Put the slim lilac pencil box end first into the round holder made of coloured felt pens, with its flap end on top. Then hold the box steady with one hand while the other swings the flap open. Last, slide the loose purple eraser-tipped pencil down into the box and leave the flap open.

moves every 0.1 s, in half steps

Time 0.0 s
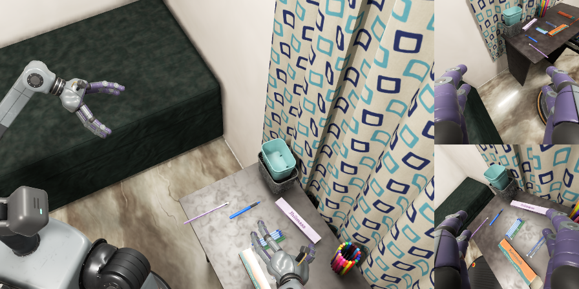C556 R539805360500559581588538472151t522413676i522587676m478587676r478413676e463834278 L396786473577563495484512402151t522588676i522412676m478412676r478588676e273803425

Rt500501500i500499500m500499500r500501500
R502500504498504502500t500509500i500491500m500491500r500509500
R507502511497510506500t500512500i500488500m500488500r500512500
R512506517495518511500t500510500i500489500m500489500r500511500
R515506524490524517500t500507499i500490499m500490499r500510499
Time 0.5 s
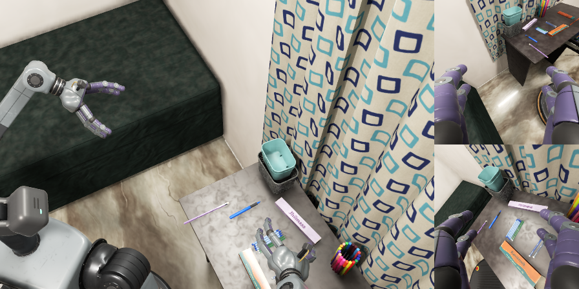C556 R541806362505561579582543462129t522425676i522574676m478574676r478426676e464834277 L396786473577563495484512402151t522588676i522412676m478412676r478588676e273803425

R517506528488528519500t500505500i500489500m500489500r500511500
R519506530490530519500t500505500i500489500m500489500r500511500
R519506530490530517500t500507500i500488500m500488500r500512500
R517506528490530517500t500508500i500489500m500489500r500511500
R517506528490530519500t500509500i500489500m500489500r500511500
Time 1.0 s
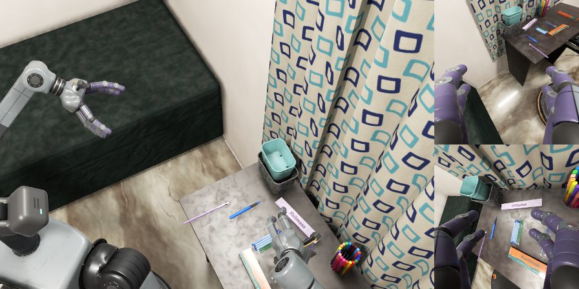C556 R546808370513570570561550439103t522435676i522558676m478558676r478442676e471829277 L396786473577563495484512402151t522588676i522412676m478412676r478588676e273803425

R519506528490528519500t500509500i500488500m500488500r500512500
R519510528490528517500t500509500i500488500m500488500r500512500
R517512526490530517500t500509500i500490500m500490500r500510500
R517512526488530519500t500509500i500495500m500495500r500505500
R517514526488528519500t500511500i500497500m500497500r500503500
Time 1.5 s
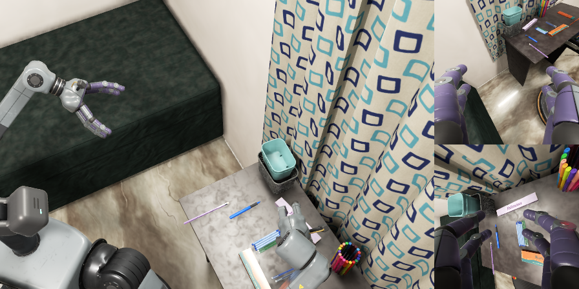C556 R552811378517581556528551419072t522451676i522542676m478542676r478458676e481822278 L396786473577563495484512402151t522588676i522412676m478412676r478588676e273803425

R517518526490528517500t500502500i500494499m500494499r500506499
R515522524490530517500t500511498i500480496m500480496r500520496e530484518
R514522522490530519500t500503500i500497500m500497500r500503500
R513524524490528519500t500514498i500489498m500489498r500511498
R516528522490528519500t500499501i500511502m500511502r500489502
